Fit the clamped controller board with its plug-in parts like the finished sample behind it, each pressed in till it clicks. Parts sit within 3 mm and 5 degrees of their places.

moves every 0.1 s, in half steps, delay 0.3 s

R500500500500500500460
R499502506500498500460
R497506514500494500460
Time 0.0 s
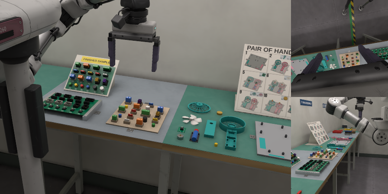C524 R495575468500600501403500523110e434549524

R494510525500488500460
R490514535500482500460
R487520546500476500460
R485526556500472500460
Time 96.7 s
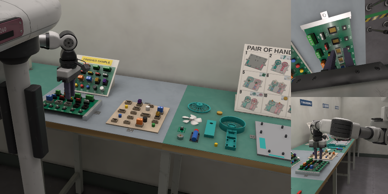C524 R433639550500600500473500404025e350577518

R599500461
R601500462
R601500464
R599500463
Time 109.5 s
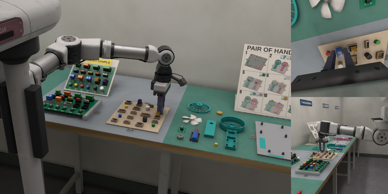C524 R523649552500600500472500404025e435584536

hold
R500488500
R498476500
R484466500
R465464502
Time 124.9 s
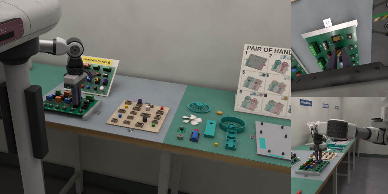C524 R437645551500600500472501404017e353578521

R500494500
R500482500
R514476503
R537478509
R562486516
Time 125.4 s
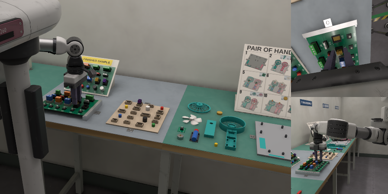C524 R437644551500600500472500404025e353578520

R579490522
R591494525
R599496525
R605498526500500500500
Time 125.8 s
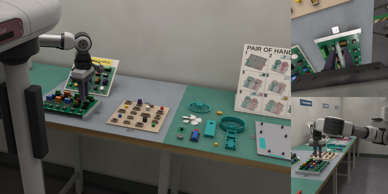C524 R446640554500600500472500404025e360576525

R604500528
R604502528
R604504528
R599506525
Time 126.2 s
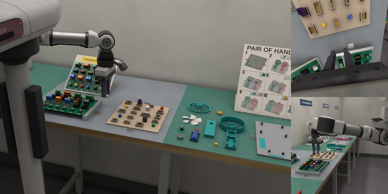C524 R468639560500600500472500404025e380576534

R589508523
R573510521
R558514517
R539516511
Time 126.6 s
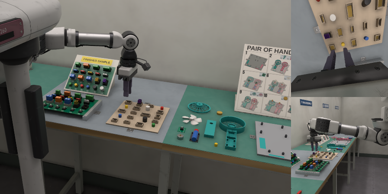C524 R490640566500600500472499404025e403578539

R517516506
R505512503
hold
R500502500
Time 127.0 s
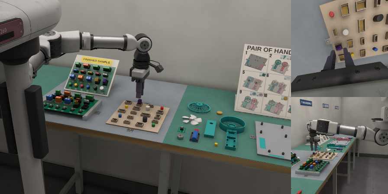C524 R501643569500600500472500404025e417581539

hold
hold
hold
R500514500
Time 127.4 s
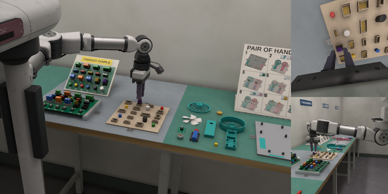C524 R501644569500600500472500404025e417582540

R500526500
R500526500
R500516500
R498508500
hold
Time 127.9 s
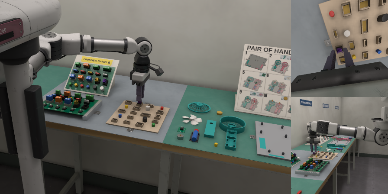C524 R501647569500600500472500404025e417583540

hold
R500500500500502500475
hold
R500500500500500500500
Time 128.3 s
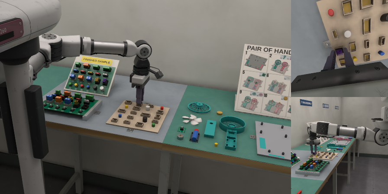C524 R501649569500600500472500404025e417584540

hold
hold
hold
hold
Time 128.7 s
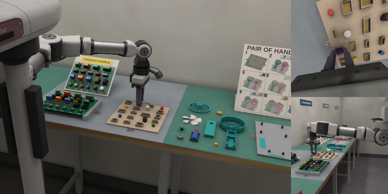C524 R501649569500600500472500404025e417584540

hold
R500488500
R498476500
R485468494
R470466489
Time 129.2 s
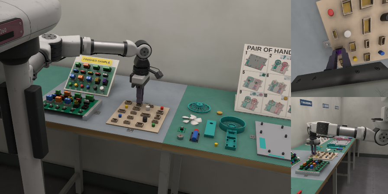C524 R501649569500600500472500404015e417584540

R449468482
R430474474
R417482470
R411488469
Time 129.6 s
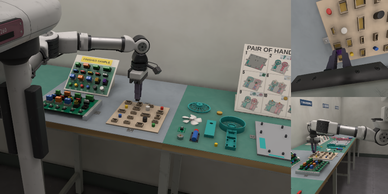C524 R498643568500600500472500404015e413580540

R409494467
R407498466
R405502466
R407504466e409504469
